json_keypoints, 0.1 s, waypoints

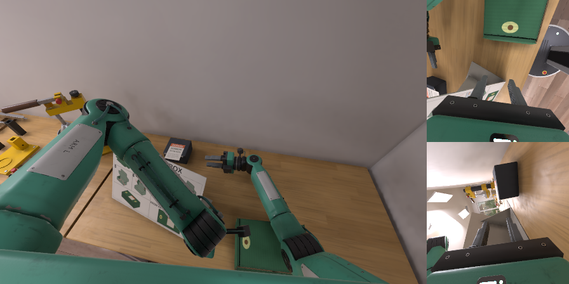R 623 66 980, 10 99 -11, -1 -11 -99, 40. L 297 27 1054, 26 -2 -96, -96 9 -26, 48. Base. Camera 135 6 1658, 67 5 -74, 7 -100 0
{"right": {"points": [610.5, -52.9, 993.6, 622.7, 69.1, 1010.3, 622.4, 62.4, 950.4]}, "left": {"points": [265.7, 30.2, 1169.5, 264.5, 30.6, 1044.8, 329.7, 24.3, 1062.7]}, "base": [0.0, 0.0, 0.000]}

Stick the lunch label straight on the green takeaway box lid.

{"right": {"points": [612.0, -21.9, 992.3, 625.3, 100.5, 1004.2, 626.2, 91.3, 944.6]}, "left": {"points": [264.8, 30.4, 1169.3, 264.8, 30.6, 1044.7, 329.1, 24.5, 1062.7]}, "base": [0.1, 0.1, 0.000]}
